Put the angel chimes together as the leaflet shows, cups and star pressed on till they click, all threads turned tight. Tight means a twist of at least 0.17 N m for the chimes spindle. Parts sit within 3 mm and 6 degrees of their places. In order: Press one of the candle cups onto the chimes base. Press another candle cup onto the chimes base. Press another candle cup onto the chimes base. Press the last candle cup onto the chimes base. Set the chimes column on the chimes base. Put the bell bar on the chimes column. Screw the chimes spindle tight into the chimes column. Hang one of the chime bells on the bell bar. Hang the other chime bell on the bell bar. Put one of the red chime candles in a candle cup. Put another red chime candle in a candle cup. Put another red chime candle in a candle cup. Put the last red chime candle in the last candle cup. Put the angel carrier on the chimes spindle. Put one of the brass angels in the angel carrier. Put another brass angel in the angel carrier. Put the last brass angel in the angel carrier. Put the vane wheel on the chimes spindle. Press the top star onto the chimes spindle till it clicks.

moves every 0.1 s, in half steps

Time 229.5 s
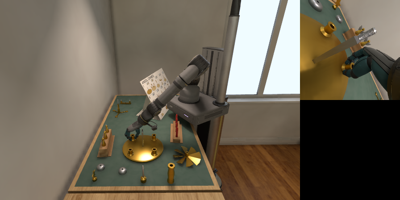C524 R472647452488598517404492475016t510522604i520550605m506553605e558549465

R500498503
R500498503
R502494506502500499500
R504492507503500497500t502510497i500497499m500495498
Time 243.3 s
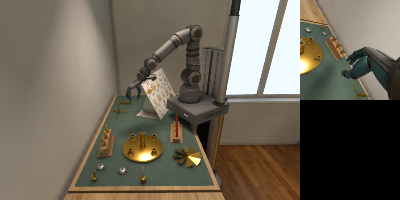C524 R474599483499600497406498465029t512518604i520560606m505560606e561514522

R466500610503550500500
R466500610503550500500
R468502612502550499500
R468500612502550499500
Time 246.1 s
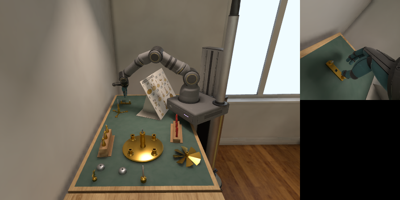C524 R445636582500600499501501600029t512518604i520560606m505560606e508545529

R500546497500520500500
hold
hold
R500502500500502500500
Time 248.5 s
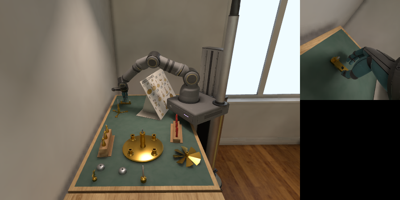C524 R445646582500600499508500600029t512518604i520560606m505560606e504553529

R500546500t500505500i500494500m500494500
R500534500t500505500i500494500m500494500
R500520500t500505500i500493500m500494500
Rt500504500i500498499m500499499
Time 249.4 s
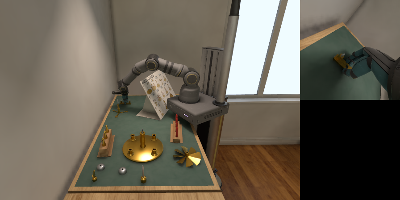C524 R445652582500600500508500600015t513525604i520553605m506553605e502557529

hold
R500484497500496500500t501515496i499492498m499493497
R500462497500492500500e515466503
R501428494500484500500
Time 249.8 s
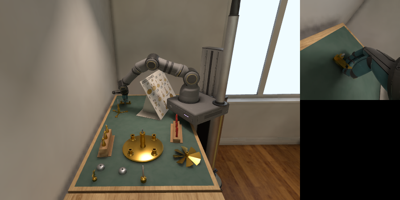C524 R445650582500600500507500600015t513525604i520552605m506552605e503556529

R501402489500476500500
R502382470500468500500
R504380448500462500500t501507498i499495499m500496499
R507390420500460500500m500497500
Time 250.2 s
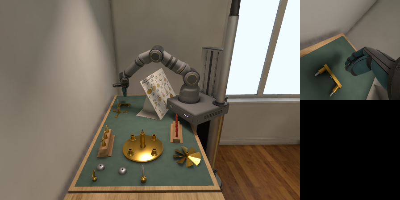C524 R445633578500600500491500600000t514538601i519546604m505546602e510542527

R508418416500464500500t499494504i501500502m500501503
R506452438t499495504i501499502m500500503
Rt499498503i501497501m500499502
Rt500503501i500496500m500496501
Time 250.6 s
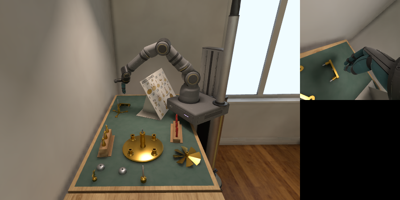C524 R447622567500600500475500597000t513533605i520545606m505545605e518532522

R499500498t501506498i499496499m500497499
Rt501511496i498494498m500495497
R500500500t501507497i499499499m500495497
Rt500492502i502512503m499491490
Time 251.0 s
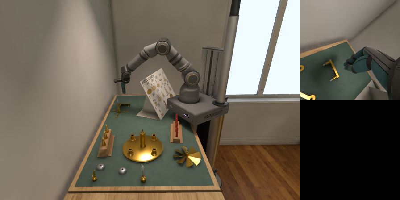C524 R446622567500600500475500597000t513536604i520543606m505542604e518532522

Rt500476503i499531502m499489476
Rt498459500i496537500m500493465
Rt500466499i493531497m501501471
Rt500476496i495519496
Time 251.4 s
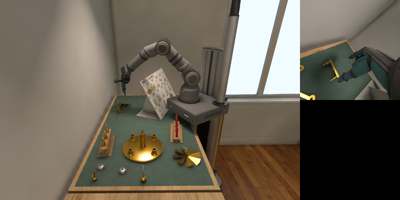C524 R447622567500600500475500597046t512498606i516581607m505534567e518532522

Rt501488497i496511496
Rt500494498m500502497
Rt500501500i498501499
R494504499500490497500t500507501i499495500
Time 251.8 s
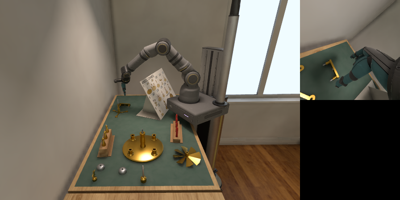C524 R446622567500600500475500597055t513492604i513583606m505536563e518532522

R489512499502476493500t500513501i500490500
R483520498501464489500t500513500i500492499
R482524497503456487500t500511500
R480526498504454486500t500511500i500494499
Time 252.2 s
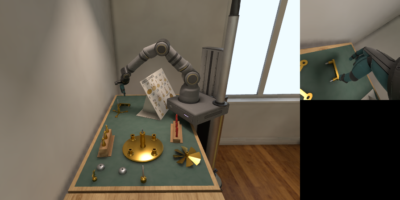C524 R444625567506600501457501590035t513507605i513573605m505536563e517533524

R479526497504454486500t500512500i500489500
R479524497504454486500t500510500i500488500
R481526495504454486500t500505500
R481526495505454488500t500503499i500495499m500500499
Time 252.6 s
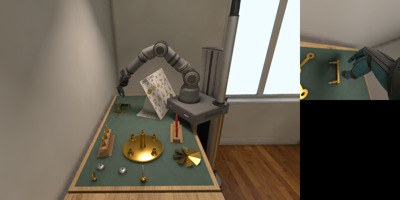C524 R441630567513599507435503576019t513517605i513561605m505536563e515536526

R481526495508454488500t500500499i500498500m500500499
R481526495510454490500m500501500
R481524495510454490500t500505499i500494499m500500499
R481526495510454490500t500501501i500498500m500500501
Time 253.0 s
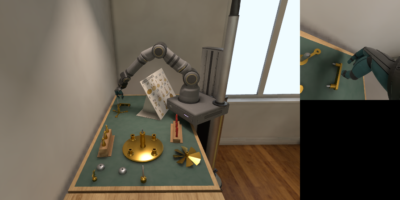C524 R438634566516597515418505557014t513520604i513557605m505537561e513538528

R482526497510454490500t500501501i500498500
R482526494511454491500t500507499i501493499m500500499
R483526496511454491500t500501500i500499500m500501500
R488528495512454493500i500502500m500500501
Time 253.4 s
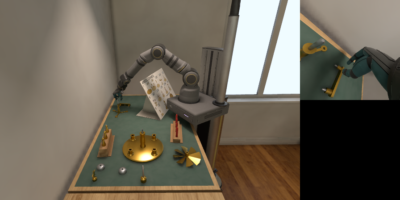C524 R435638566516595526406507534010t513523604i513554605m505537562e511541530

R491528495512454493500i499504501m500500501
R495524497509464495500
R499514498506478498500
R500506500
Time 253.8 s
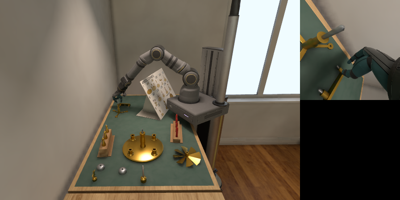C524 R434642566513593533402508516014t513521604i513557606m505537563e510542532

hold
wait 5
R501510507
R501524514
R504538520
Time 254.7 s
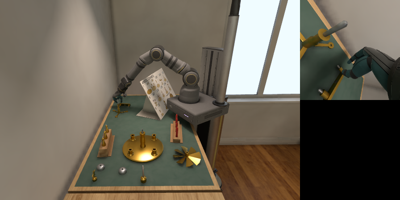C524 R434643566513593534402508516014t513521604i513557606m505537563e510543531

R505544519t500503500i500496500
R506540516t500505500i500494500
R503532510t500505500i501494500
Rt500504500i501494500
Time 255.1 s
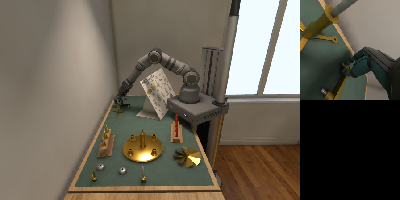C524 R435650569513593534402508515007t513525604i513552606m505537562e507548531

Rt500504500i501494500
R500502500t500504500i500499499
Rt500501500i500497499
Rt500507498i501491497m500500499
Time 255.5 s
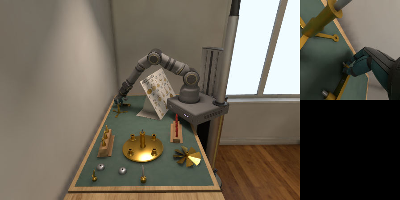C524 R435651570513593534402508516004t513527605i513549606m505537562e506549530

Rt501514495i502484494m500500497
Rt502518493i504481492
Rt502518493m500500497
R500490500t502518493m500500497
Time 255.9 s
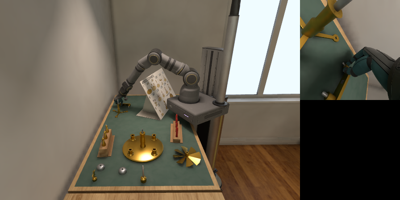C524 R435651570513593534402508515001t513528604i513547605m505537559e506549530

R500474500
R500448503496502501500m500500497
R500418503488508502500
R501392504478514505500
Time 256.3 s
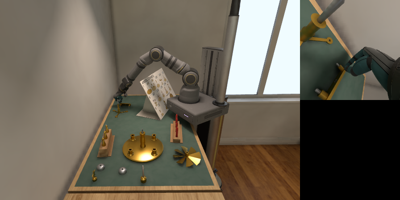C524 R435642570513594530402508518000t513534602i514541603m505537556e510544534

R501374504468518508500i503488494m500500498
R501366502462520510500t500496502i499505502m500500507
R500400500471516508500t500499502i500502502
R500442500t500501502m500500506
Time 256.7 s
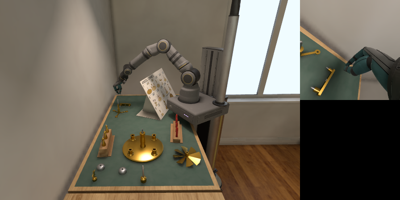C524 R436623570510599512404507526000t513532604i514544605m505537562e522535545

Rt500503501i500498501
Rt500505500
Rt501508497i501493497m500500499
R500494500t502514495i503486495m500500497
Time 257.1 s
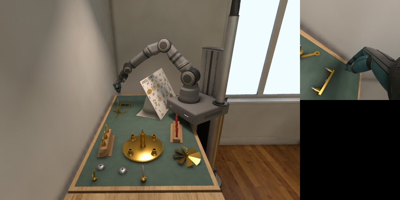C524 R435622570510599510404507527000t512535605i515543605m505537562e523534546

R499476498t501505498i501495498
R499462498m500500497
R500466500t500503499i496498499m500500497
Rt501503500i499501500m500500499
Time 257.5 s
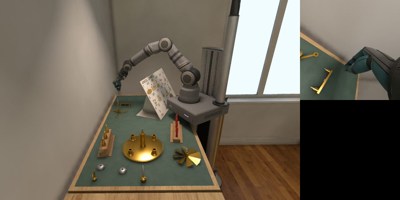C524 R435618570510599510404507527000t511533605i515541605m505537558e524533546

Rm500500502
Rt501503499m500500503
Ri499502500m500500503
Ri500502501
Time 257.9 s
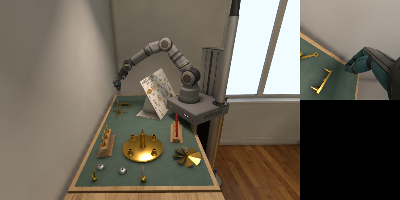C524 R435617570510599510404507527000t511533605i515542605m505537561e525532546

Rt501501500i499505501m500500502
Rt501490502i500512503m499500512
Rt500475502i500528502m499514531
Rt501466500i505542499m499540540
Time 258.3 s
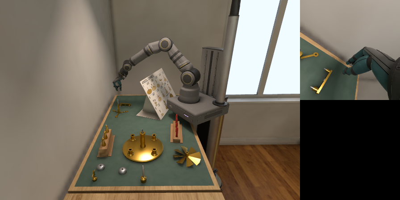C524 R435617570510599510404507527020t511518607i515560608m504542585e525533546

Rt501466496i504532497m501550529
Rt501477496i504518497m501539511
Ri503510497
Ri501505499m500507500
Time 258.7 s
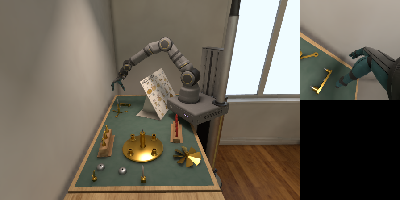C524 R435617570510599510404507527081t512490603i520588605m505588605e525533546

Rt500501500i501501499m500499500
R502506499500510500500t500510501i500492501m500492500
R506514501498524501500t500515501i500488501m500488500
R510520502497536503500t500514500m500488500
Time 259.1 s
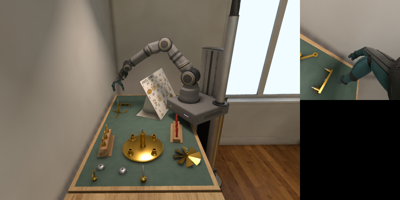C524 R436619570511599509406507534064t513501605i520577607m505579605e524532545

R512524505498544504500t500512500i500496498m500488500
R512524505498546504500t500512500i500494499m500488500
R512524505498546504500i500491499m500488500
R512526505498546504500i500489500m500495500
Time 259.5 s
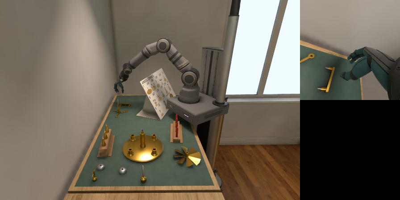C524 R438623571510599505417506556040t513514605i520568605m505564605e521533539

R512526505498546504500t500503500i500490500m500495500
R512526505499548506500t500503500i500495500m500496500
R512524505501548504500t500501500i500499500m500499500
R514524504501548504500t500505499i500498499m500497499
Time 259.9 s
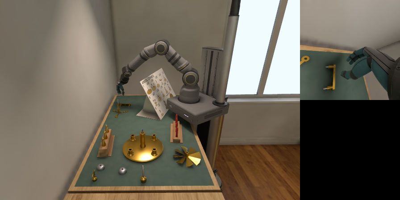C524 R440627571508600502435504576032t513517605i520562605m505561605e517534533

R514524504500546503500t500502500i500498500m500499500
R514526504498546504500t500505499i500497500m500497499
R512526505499546506500t501511497i500494499m500494498e480520488
R512526505501546504500t500499500i501500500m500501500
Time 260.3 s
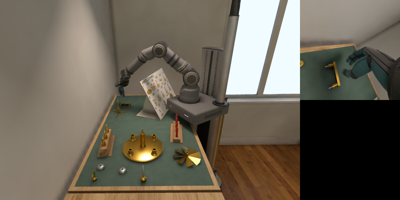C524 R442631572506600499457503590019t513525603i520557605m505557604e514537529

R512526505501546504500i500502500
R514526504501546504500i500503501
R514526504501548504500t500497501
R513526503503546503500
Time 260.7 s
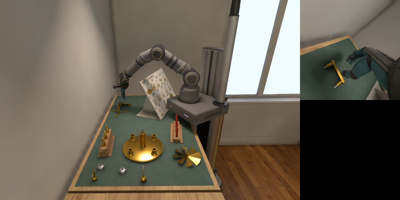C524 R444636573503600499483502598029t513519604i520560605m505560605e511541527

R513526503503548503500
R510526502503546503500
R507526502503546503500
R504522502503536503500
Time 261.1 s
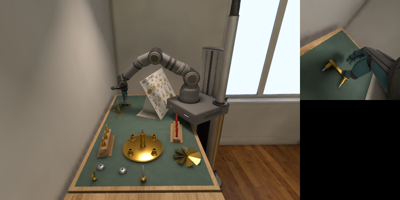C524 R446640574501600500509500600029t513518605i520560606m505560605e507547526

hold
hold
hold
R500500500
R500500500500500500500
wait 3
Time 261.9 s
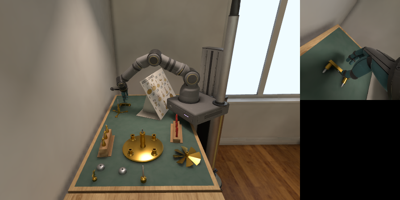C524 R446641574500600500515500599029t513518605i520560606m505560605e505549526

R500512500
R500526500
R500536500
R498536501
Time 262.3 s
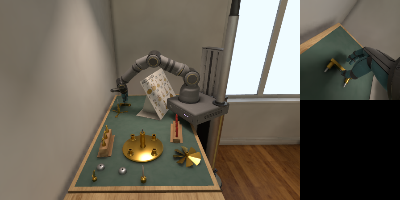C524 R446645574500600500515500599029t513518605i520560606m505560605e504551526

R500532500
R500524500
R501514504
R500506510
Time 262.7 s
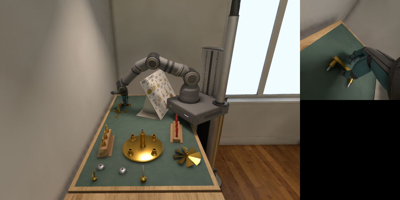C524 R446649574500600500515500599029t513518605i520560606m505560605e503554526

R501500514
R501496514
R501492514
R501492514
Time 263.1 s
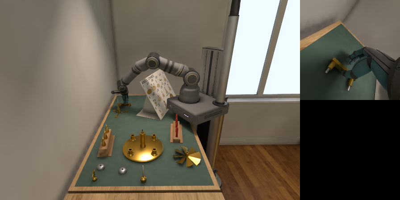C524 R446649576500600500515500599030t513518605i520560606m505560605e503554527

R501492514
R501494514
R503496516
R503498516
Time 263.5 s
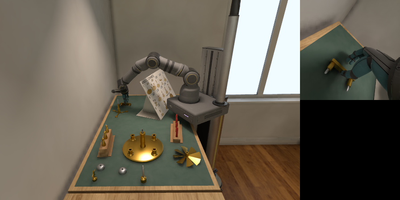C524 R447648579500600500515500599030t513518605i520560606m505560605e503554528

R503500516
R503502516t500501500
R502500512
R502498506
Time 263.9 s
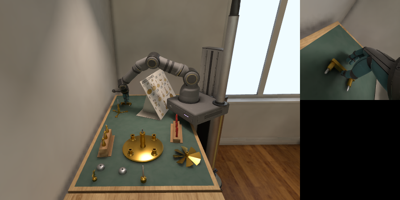C524 R447648581500600500515500599030t513518605i520560606m505560605e503554529

R500490497
R498482488
R495470481
R497466477
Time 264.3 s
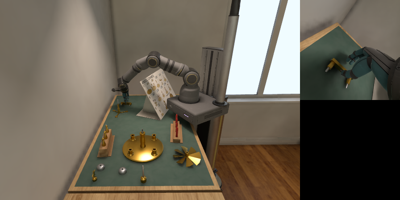C524 R447645579500600500515500599029t513519605i520560606m505560605e504552528

R497466477
R498472481
R497482487
hold
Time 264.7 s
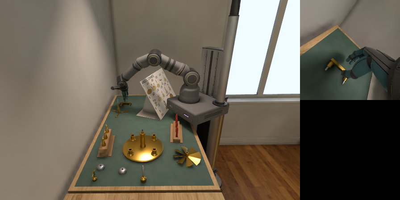C524 R446641577500600500515500599029t513519605i520560606m505560605e505549527

hold
hold
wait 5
R493512504503500503500t500504500i500496500m500496501
R487524506507500505500t500505499i500497499m500499500
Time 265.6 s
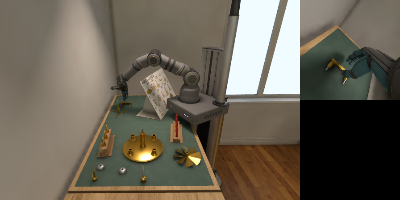C524 R446641577499600501515499599025t513520605i520558606m505559606e505550526

R482536507511500507500t500502500i500497500m500499500
R484538506512500508500t500502500m500498500
R490534503509498508500t500506499i500497500m500496499e489524493
R497528503508498506500t500501500i500499500m500499500
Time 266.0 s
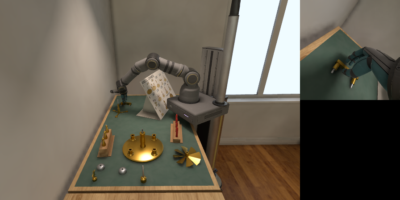C524 R443647578495600506515494599018t513525604i520555605m505556605e503555525

Rt500499500m500499500
R500508500i500501500
hold
Rt500502500i500497500m500498500
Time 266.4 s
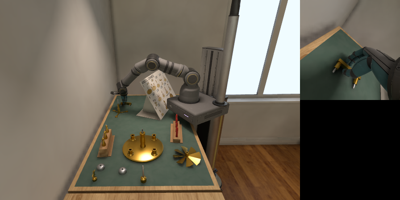C524 R443649578494600508515493599020t513523604i520556605m505556605e502556524

Rt500504500i500495500m500495500
Rt500504500i500495500
Rt500504500i500495500m501495500
Rt500504500i500495500m501495500
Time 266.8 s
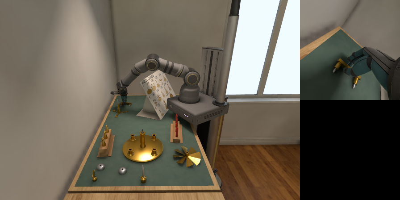C524 R443649578494600508515493599010t513528604i520550606m505550605e502556524

Rt500504500i500494500m500495500
Rt500504500i500494500m500495500
Rt500502499i500498499m500499499
R500500500t501507497i499497498m500498498
